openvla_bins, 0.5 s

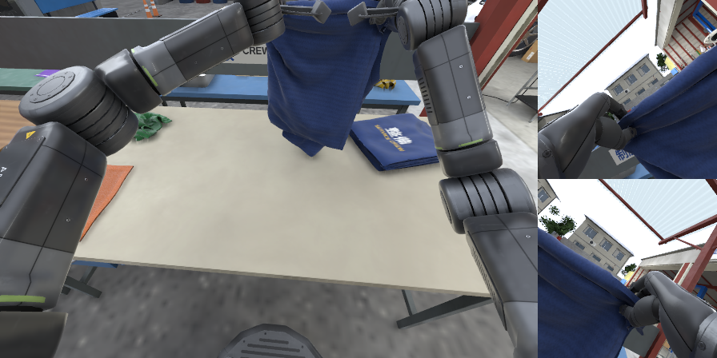R 249 -385 495, 8 -18 98, 4 -98 -18, 1, tips 17 41 123, 22 59 126, 0 55 126, -12 50 122, -28 50 110. L 19 -404 513, 7 -18 98, -4 98 18, 3, tips 17 -37 124, 21 -56 126, 9 -55 126, -11 -48 121, -28 -49 109. Base. Head 5 44. Camera 1355, -1 -67 -74

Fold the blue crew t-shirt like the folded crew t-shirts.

131 102 143 135 127 128 0 128 128 128 128 128 128 128 128 128 128 128 128 128 128 128 130 102 144 135 127 129 0 128 128 128 128 128 128 128 129 128 128 128 128 128 128 128 128 128 128 128 128
